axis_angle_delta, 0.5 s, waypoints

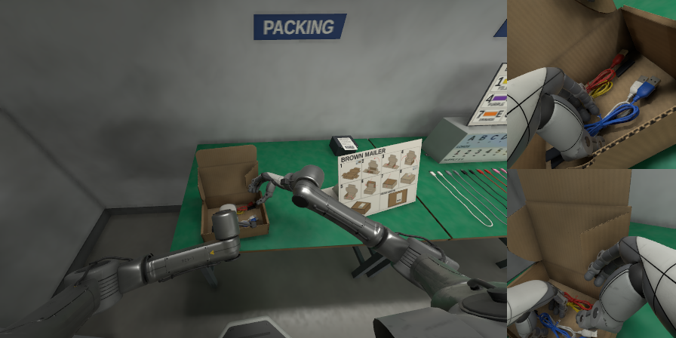R 566 -81 947, -16 63 -76, 97 25 0, 46, tips 13 19 134, 26 81 135, 6 81 135, -12 83 132. L 528 19 819, 0 -1 -100, -100 -3 0, 32, tips 15 -26 134, 25 -74 135, 6 -74 135, -12 -76 131. Base. Head -8 45. Camera 132 -13 1533, 70 -10 -71, -14 -99 0

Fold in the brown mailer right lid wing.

right position: 3.1 4.0 1.2; rotation: -0.33 -0.04 -0.94 2.8; gripper: 4.8; thumb: 0.0 0.0 0.0; index: -0.1 0.2 0.0; middle: 0.1 0.2 0.0; ring: 0.0 0.1 0.0
left position: -0.1 0.1 -1.2; rotation: 0.79 0.58 0.19 0.5; gripper: 1.7; thumb: 0.1 -1.0 -0.1; index: -0.1 0.5 0.0; middle: 0.0 0.0 0.0; ring: 0.0 0.0 0.0
base: 0.0 0.0 0.0
